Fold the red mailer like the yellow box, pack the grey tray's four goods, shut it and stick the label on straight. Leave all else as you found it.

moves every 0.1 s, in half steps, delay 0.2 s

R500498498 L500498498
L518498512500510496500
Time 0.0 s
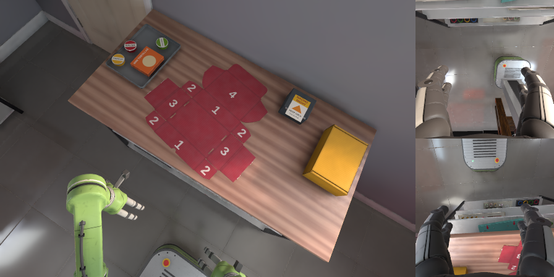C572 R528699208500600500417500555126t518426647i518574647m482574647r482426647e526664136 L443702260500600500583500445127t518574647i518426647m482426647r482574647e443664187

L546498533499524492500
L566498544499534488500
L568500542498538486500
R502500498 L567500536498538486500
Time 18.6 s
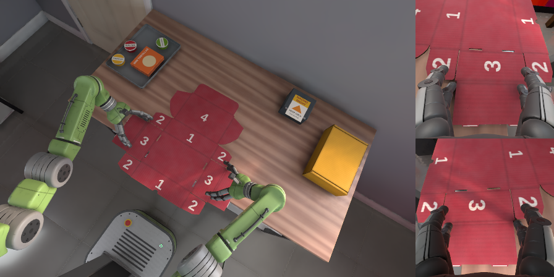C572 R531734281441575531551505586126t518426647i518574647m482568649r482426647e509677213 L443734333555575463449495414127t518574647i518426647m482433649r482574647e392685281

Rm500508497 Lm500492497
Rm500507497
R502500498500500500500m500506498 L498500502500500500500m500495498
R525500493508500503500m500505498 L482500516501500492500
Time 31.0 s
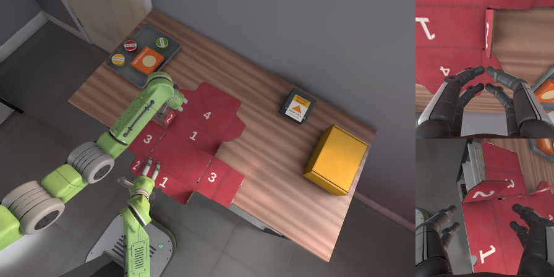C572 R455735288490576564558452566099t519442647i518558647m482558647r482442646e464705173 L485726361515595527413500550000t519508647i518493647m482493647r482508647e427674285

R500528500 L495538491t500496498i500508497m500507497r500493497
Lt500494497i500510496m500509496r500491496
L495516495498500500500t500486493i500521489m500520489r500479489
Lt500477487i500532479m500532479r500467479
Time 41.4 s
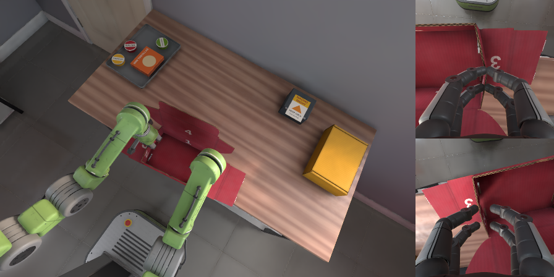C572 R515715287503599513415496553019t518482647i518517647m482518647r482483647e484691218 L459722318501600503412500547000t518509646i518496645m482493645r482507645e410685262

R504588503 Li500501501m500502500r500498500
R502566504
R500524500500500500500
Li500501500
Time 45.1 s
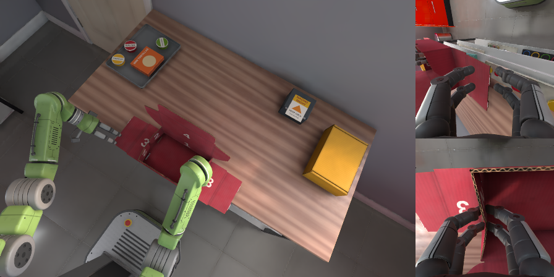C572 R510730286507599511414500552000t518494646i518506646m482507646r482494646e479702215 L418739326567571476439570537036t518526647i518474647m482474647r482526647e378692263

hold
L500500498
L505500493
L529504472
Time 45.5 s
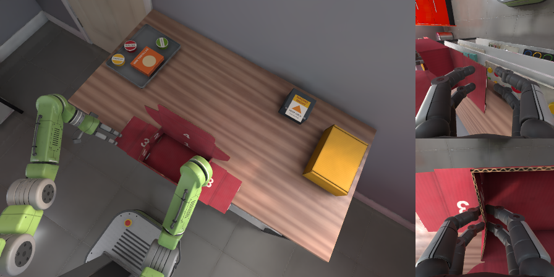C572 R510730286507599511414500552000t518494646i518506646m482507646r482494646e479702215 L418739326566571477438569537035t518525646i518475647m482475647r482525647e379692263

L553498455500502500500
L553464473502502504500
L543424503505500507500
L539402505508500515500
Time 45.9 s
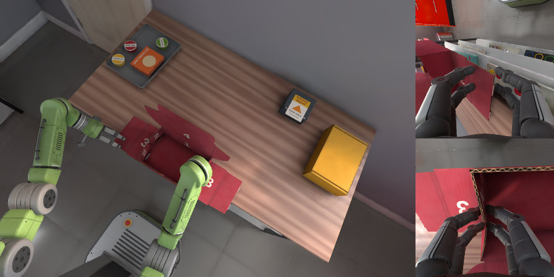C572 R510730286507599511414500552000t518494646i518506646m482507646r482494646e479702215 L425739320566572476438569537035t518525646i518475647m482475647r482525647e381693257

L547402486511500521500t500499500
L559412471513502525500r500499500
L572422461515502524500
L585438453515500524500i500502499m500502499
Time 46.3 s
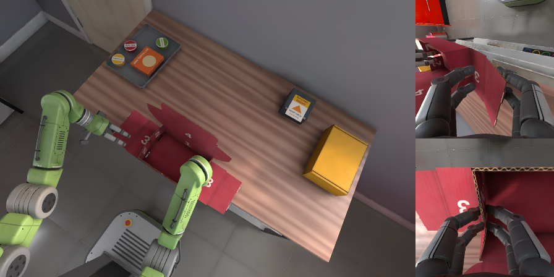C572 R510730286507599511414501552000t518494646i518506646m482507646r482494646e479702215 L433720320556581482430558541037t518527647i518475647m482475647r482527647e385685256

L592452446515500524500t500493498i500508498m500507498r500493498e543492487
R496506499e500504500 L596472444515500524500t500491498i500510498m500509498r500491498e547502490
Ri500465477e498500496 L596490444515500524500e551500492
L588508449515500526500t500499500i500494501m500495501r500504501
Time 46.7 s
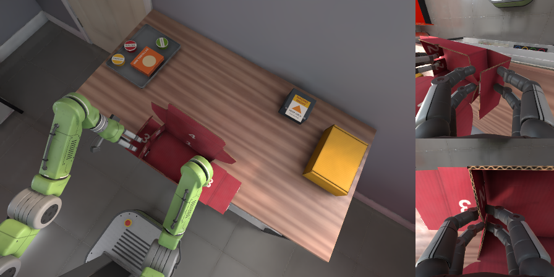C572 R510730286507599511414500552000t518494646i518506646m482506645r482494646e480702215 L450709310540591492421539547033t518527647i518479646m482479645r482523646e393682252

L579524456516500528500
Ri500464475 L562548464516500528500t500504501
L541556475515502524500m500497501
L505514493502500502500
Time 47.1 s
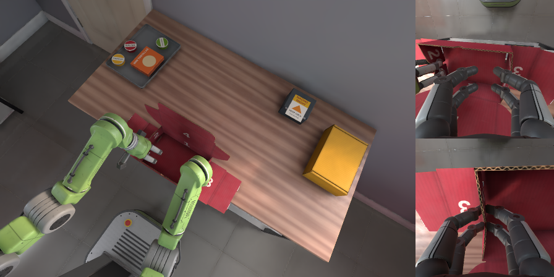C572 R510730286507599511414500552000t518494646i518506646m482507646r482494646e479702215 L467712301521598503415517550031t518524646i518477646m482477646r482523646e404683250

L473458513489500479500
L437442532482500466500
L415458545480500464500
L401476550480500464500e444500517
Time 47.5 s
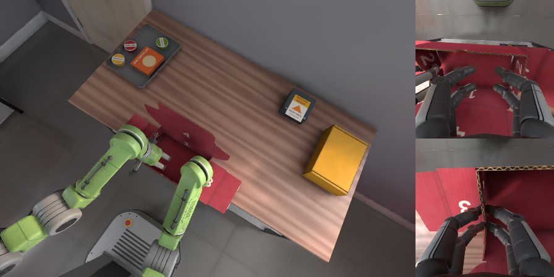C572 R510730286507599511414500552000t518494646i518506646m482507646r482494646e479702215 L467712301523597502416519551034t518525646i518475646m482475647r482525646e401682250

L399488551480500466500e448502520
L397496551480500466500
L399500551480500466500
L407506546480500466500
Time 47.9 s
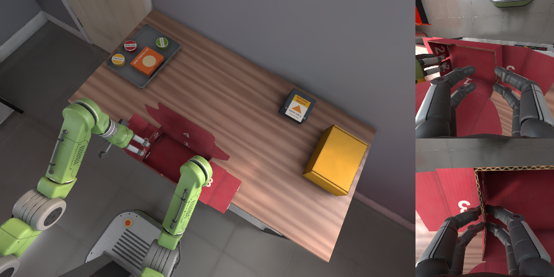C572 R510730286507599511414500552000t518494646i518506646m482507646r482494646e479702215 L448707311547588488424547545035t518525646i518475646m482475647r482525646e389682254

L418516540480500466500
L432524535480500466500
L447528529482500468500
L470520516489500479500
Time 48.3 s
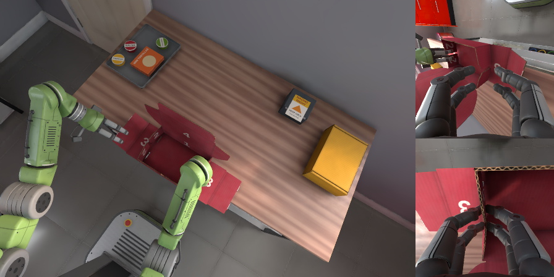C572 R510730286507599511414500552000t518494646i518506646m482507646r482494646e479702215 L430709320567570476439570537035t518525646i518475646m482475647r482525646e381680261

hold
hold
L501498496
hold
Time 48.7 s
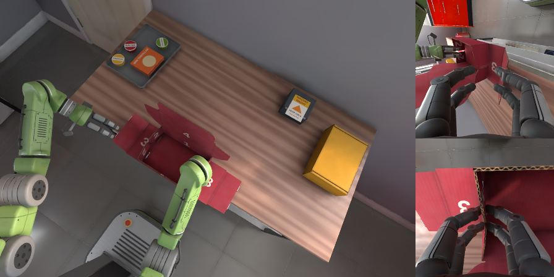C572 R510730286507599511414501552000t518494646i518506646m482507646r482494646e479702215 L425712324575559471449580531035t518525646i518475646m482475647r482525646e379680264

hold
L507504505508500515500t500503500i500497500m500497500r500503500
L514508512516500528500t500509500i500491500m500491500r500509500
L520512516520500536500t500514500i500486500m500486500r500514500
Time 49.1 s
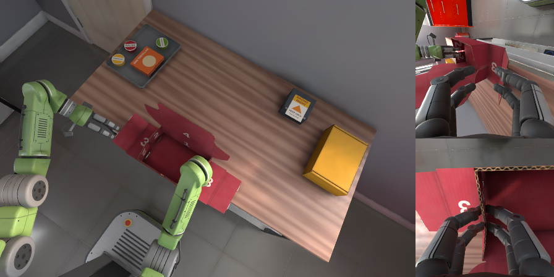C572 R510730286507599511414501552000t518494646i518506646m482507646r482494646e479702215 L425712324574561471448579532035t518525646i518475646m482475647r482525646e379680264

L522514511520500536500t500515500i500484500m500484500r500516500
L523518509520500534500
L523522509520500534500
L525528509520500534500t500502500
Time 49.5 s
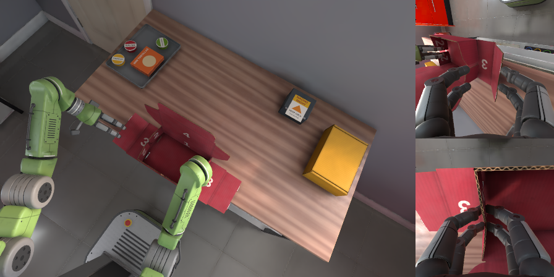C572 R510730286507599511414501552000t518494646i518506646m482507646r482494646e479702215 L428716327557580481431559542065t518541647i518460647m482460647r482540647e384683264

L527534507520500534500
L531540502520500536500
L536542498519500536500
L550534484516500532500
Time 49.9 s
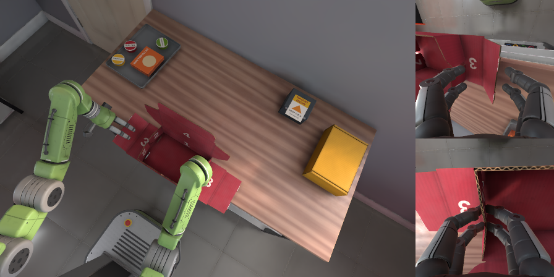C572 R510730286507599511414501552000t518494646i518506646m482507646r482494646e479702215 L433723329535593493419534549072t518544647i518456646m482457647r482543647e391687262

L563524472514500531500
L564512464511500523500
L556502465508500513500
L537492475
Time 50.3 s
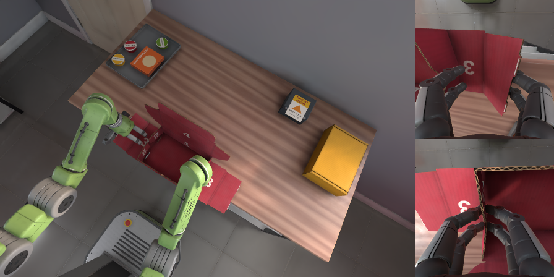C572 R510730286507599511414501552000t518494646i518506646m482507646r482494646e479702215 L443730326513599504415509551072t518544647i518456646m482457647r482543647e399690259

L520484485
L511478493497500494500
L509472491495500491500t500498500
L514456482490500481500
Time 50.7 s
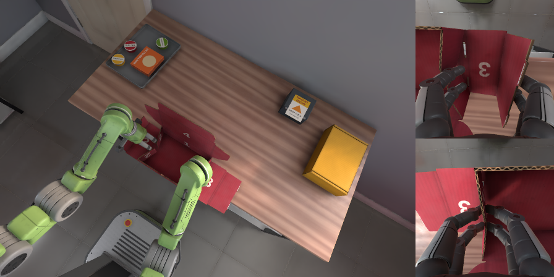C572 R510730286507599511414501552000t518494646i518506646m482507646r482494646e479702215 L450728322509599507414505551073t518545647i518456646m482456647r482545646e401688258

L522444469486500469500r500498500
L535448455483500464500t500497500
L534460447483498464500
L492472469481498464500t500496500r500499500
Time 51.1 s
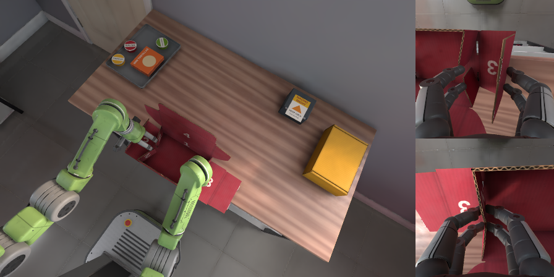C572 R510730286507599511414500551000t518494646i518506646m482507646r482494646e479702214 L454719317525597499416522550074t518546647i518456646m482456647r482545647e398685257

L441480499480500464500t501495500
L406486522478500464500r500501500
L393492533478500466500e452496520
L394498539480500466500
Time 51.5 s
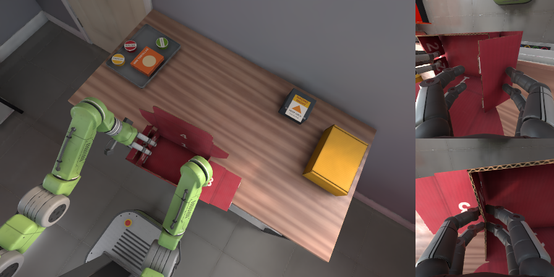C572 R510730286507599511414500551000t518494646i518506646m482507646r482494646e479702215 L450713313549586487425549545072t519544647i518456646m482456647r482543647e390684255

L400502542480500466500t500497500i500503500m500503500r500497500
L418510536480500466500t499492500i500509500m500508500r500491500
Rt502526484i499464475m499467478r499534477 L437522528480500466500t499489500i500512500m500512500r500488500
Ri499464475m499467478r499534477 L454534520480500468500t500495500i500511500m500511500r500489500
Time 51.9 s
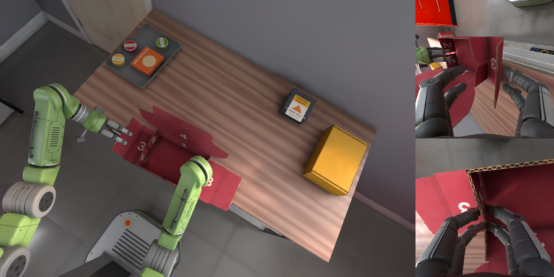C572 R510730286507599511414500551000t518494646i518506646m482507646r482494646e479702215 L430712321568569475440572535067t519540647i518457646m482458647r482543647e381682262

Ri499464475m499467478r499534477 L467540514482500470500t500496500i500505500m500505500r500495500
Ri499464475m499467478r499534477 L483526506490500481500t500497500i500503500m500503500r500497500
Ri499464475m499467478r499534477 L494510501t500489498i500512497m500513497r500488497
Ri499464475m499467478r499534477 Lt500497499i500504499m500505499r500496499
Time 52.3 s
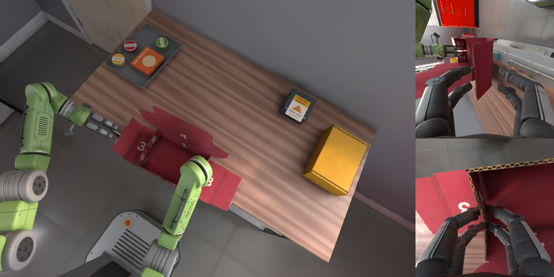C572 R510730286507599511414500551000t519494646i518506646m482507646r482494646e479702215 L421719325581548466459588524048t518532647i518468646m482468647r482532647e376683270

Ri499464475m499467478r499534477 Lt500502500i500499500m500499500r500501500
Ri499464475m499467478r499534477 L502496498500500500500
Ri499464475m499467478r499534477 Li500497501r500503501
Ri499464475m499467478r499534477 L498518484500496496500t500502501i500498501m500497501r500502501
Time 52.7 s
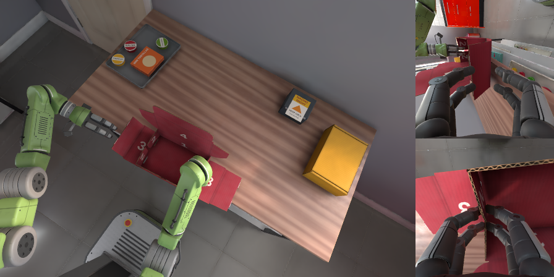C572 R510730286507599511414500551000t519494646i518506646m482507646r482494646e479702215 L421719325582547466459588524040t518528646i518472646m482473646r482528646e376683270

Ri499464475m499467478r499534477 L495552460495486489500t500501500
Ri499464475m499467478r499534477 L512566446494484487500t500501500m500499500
Ri499464475m499467478r499534477 L543548452
Ri499464475m499467478r499534477 L570522461500498500500
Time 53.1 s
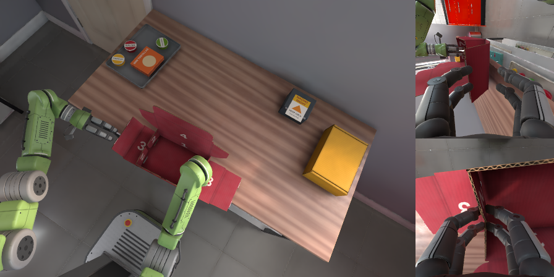C572 R510730286507599511414500551000t519494646i518506646m482507646r482494646e479702215 L420726321586542470463591519046t518531647i518470647m482469647r482531647e376690262

Ri499464475m499467478r499534477 L578502464503500506500
Ri499464475m499467478r499534477 L578486462505500509500i500499500
Ri499464475m499467477r499534476 L574476465505500511500
Rt500527483i499464475m499467477r499534476 L569470467508500515500
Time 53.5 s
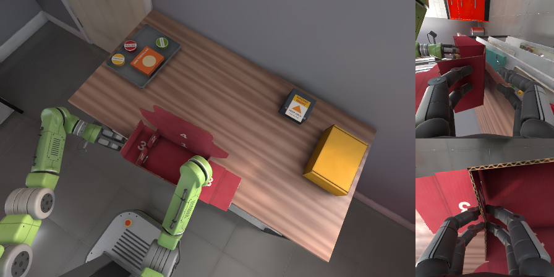C572 R510730286507599511414501551000t519494646i518506646m482507646r482494646e479702215 L434729313586543472462590519045t518531647i518470646m482469647r482531647e380694252

Ri499464475m499467478r499534477 L563464470511500521500
L561462470513500527500
L557464473516498530500
L544472479513498525500t500498500
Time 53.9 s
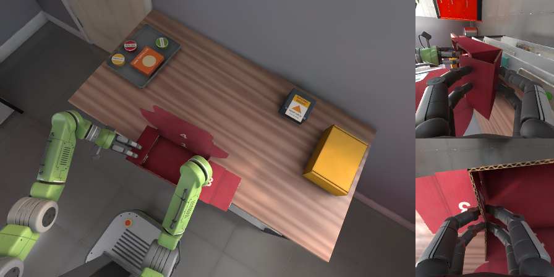C572 R510730286507599511414500551000t518494646i518506646m482507646r482494646e479702215 L447723307580555475450583525049t518532647i518468647m482469647r482531647e383693246

L521484489t500496499i500504499m500504499r500495499
Lt500492498i500509498m500509498r500490497
Lr500491498
L502500498i500507499m500506499
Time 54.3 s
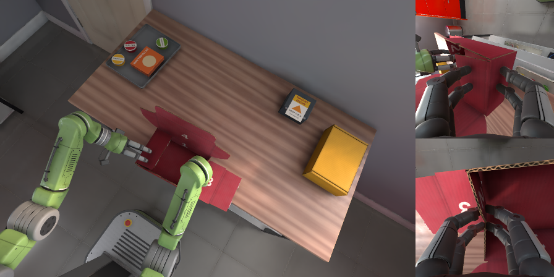C572 R510730286507599511414500551000t518494646i518506646m482507646r482494646e479702215 L454719303571568481439573530050t518534647i518469646m482471646r482529647e385691244

Lt500494499i500506499r500494499
Lm500502500r500494499
Lt500496500i500503500m500499501r500496500
Lt500498500i500501500m500497501r500498500
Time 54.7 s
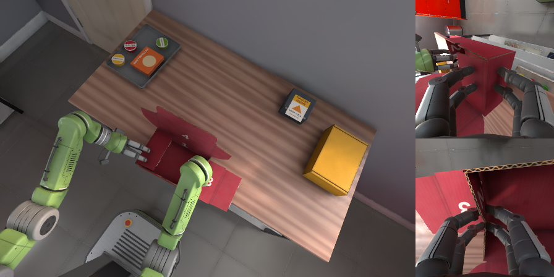C572 R510730286507599511414500551000t518494646i518506646m482507646r482494646e479702215 L454719304571567481439573530041t518530646i518473645m482478645r482526645e385691244

L504502498500502502500t500499500i500499500m500496501r500500501
Rt501527483i499464475m499467478r499534477 L511502495506502515500
Ri499464475m499467478r499534477 L517504492513502527500t500499500i500498501m500497501r500501500
Ri499464475m499467478r499534477 L517506492516502532500i500498501m500497501
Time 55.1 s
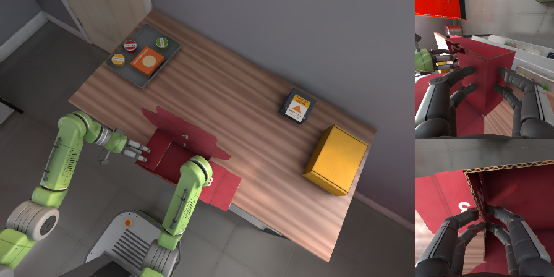C572 R510730286507599511414500551000t518494646i518506646m482507646r482494646e479702215 L454719304570569481438572531042t519531646i518473645m482476646r482526646e386691244

Ri499464475m499467478r499534477 L513508492516500534500t500498500
Ri499464475m499467478r499534477 L511514493518500534500r500499500
Ri499464475m499467478r499534477 L511520493518500534500i500499500m500499500
Ri499464475m499467478r499534477 L511524493516500534500
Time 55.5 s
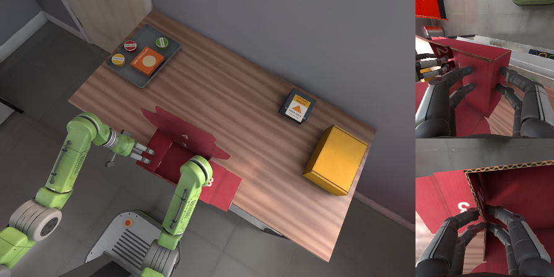C572 R510730286507599511414500551000t518494646i518506646m482507646r482494646e479702215 L456721303551585490423551538047t519533647i518471646m482473647r482530646e389689244

Ri499464475m499467478r499534477 L509528493517500536500m500499500
Ri499464475m499467478r499534477 L509536493517502536500i500501500r500497500
Ri499464475m499467478r499534477 L509538493516502534500i500501500
Ri499464475m499467478r499534477 L507536495514500535500t500499500
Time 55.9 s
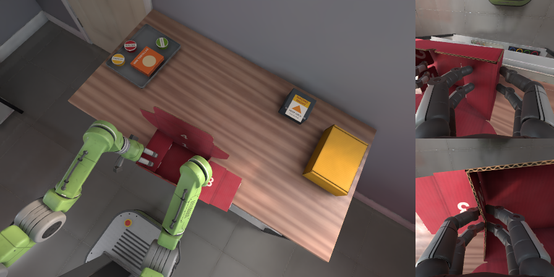C572 R510730286507599511414501551000t518494646i518506646m482507646r482494646e479702215 L457725302529596502413525543046t519532646i518470646m482472647r482530646e394688244

Ri499464475m499467478r499534477 L505534495515500537500
Ri499464475m499467478r499534477 L503530496517500536500r500497500
Ri499464475m499467478r499534477 L501524496516500532500t500496500i500505500m500504499r500491499
Ri499464475m499467478r499534477 L496516499508500519500t500490498i500514497m500513496r500482496
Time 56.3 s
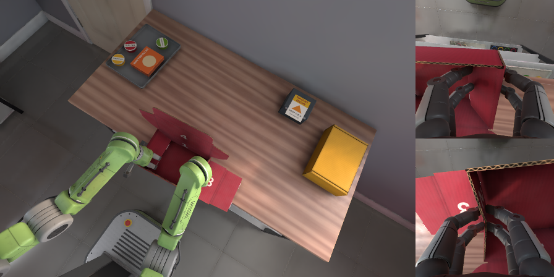C572 R510730286508599511414501551000t518494646i518506646m482507646r482494646e479702215 L458731302504599514411498545046t519532647i518470646m482472647r482531646e400688245

Ri499464475m499467478r499534477 L492512501t500489498i500514497m500514496r500480496
Ri499464475m499467478r499534477 L490510501t500489497i500514496m500513496r500480495
Ri499464475m499467478r499534477 L494508499498502500500t500491498i500512497r500481496
Ri499464475m499467478r499534477 L496508499t500493498i500511496m500508497r500483495
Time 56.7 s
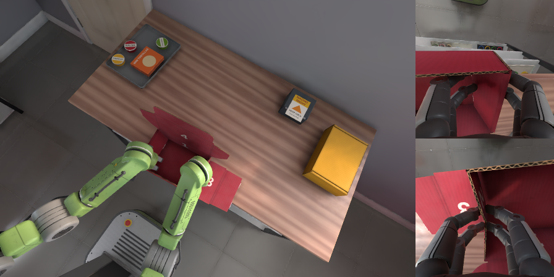C572 R510730286507599511414501551000t518494646i518506646m482507646r482494646e479702215 L457732303493598520411485544032t519526645i518478645m482482644r482525645e401688245

Ri499464475m499467478r499534477 L496508497t500493498m500508497r500483495
Ri499464475m498467478r498534477 L496510497i500510496m500508497r500483494
Ri499464475m498467478r498534477 L496510499t500493498i500511496m500509497r500482494
Ri499464475m498467478r498534477 Lt500492498i500513495m500511496r500481494
